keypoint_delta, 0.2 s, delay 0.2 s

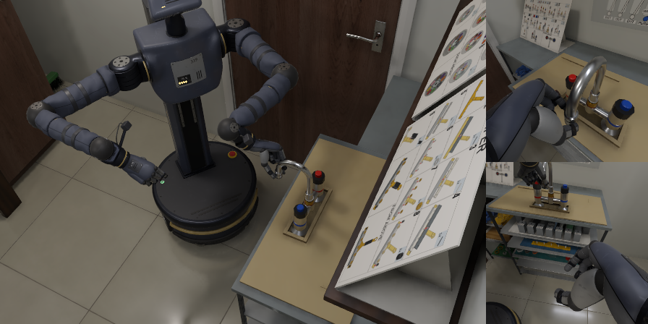R -380 1414 1121, 30 87 39, 79 0 -61, 20, tips 15 22 124, 15 72 125, 6 43 74, -10 41 66, -21 39 59. L 23 1390 1080, 27 82 -51, -89 0 -46, 10, tips 16 -29 124, 16 -62 125, 6 -45 63, -10 -43 56, -22 -42 51. Base. Camera 1556, -5 77 63, 100 7 0

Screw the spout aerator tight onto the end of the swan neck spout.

R499500499505500498497500504t500500500i500499500m500500500r500500500l499500500 L475499477563500542534499547t501487497i502514496m500500500r499501501l501501501 B500500500
